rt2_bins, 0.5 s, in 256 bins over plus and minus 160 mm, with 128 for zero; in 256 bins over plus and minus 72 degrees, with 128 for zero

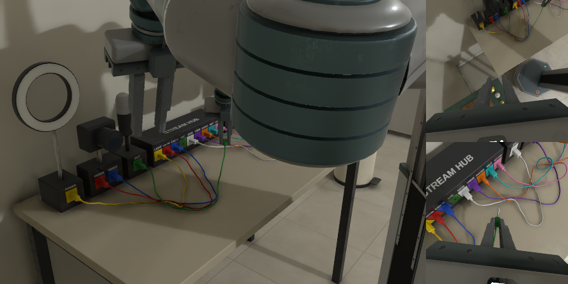R 366 -468 841, -1 -35 -94, -100 1 0, 13. L 507 193 1161, 16 -30 -94, -89 -46 0, 28. Base. Camera 397 848 1425, 1 -91 -41, -100 -1 0

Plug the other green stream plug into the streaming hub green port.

0 181 118 119 127 127 195 255 128 128 128 128 128 128 198 128 128 128
